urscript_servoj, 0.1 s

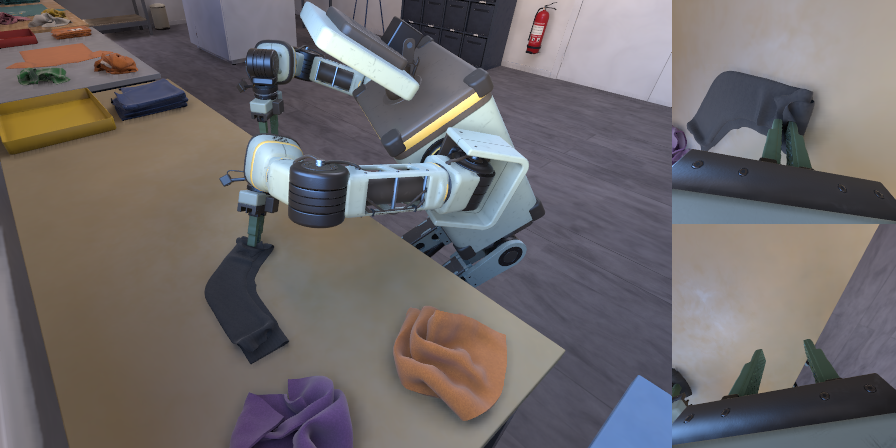R joints 135 45 -79 112 103 -104 -84, 469 -200 134, 1 0 -100, -45 -89 -1, 54. L joints 139 22 -106 104 -98 98 51, 531 145 29, 23 41 -88, -43 -77 -47, 8. Torso joints 277. Base. Camera 461 872 626, -14 -78 -61, -98 17 0
servoj([2.3540, 0.7892, -1.3763, 1.9617, 1.7977, -1.8088, -1.4588]) # right
rq_move(129) # right
servoj([2.4226, 0.3796, -1.8562, 1.8142, -1.7102, 1.7141, 0.8847]) # left
rq_move(236) # left
set_torso([0.277])
set_base([0.000, 0.000, 0.0000])

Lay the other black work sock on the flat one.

servoj([2.3535, 0.7903, -1.3761, 1.9621, 1.7974, -1.8082, -1.4596]) # right
servoj([2.4166, 0.3712, -1.8563, 1.8145, -1.7125, 1.7127, 0.8943]) # left
rq_move(243) # left
set_base([0.000, 0.000, 0.0002])
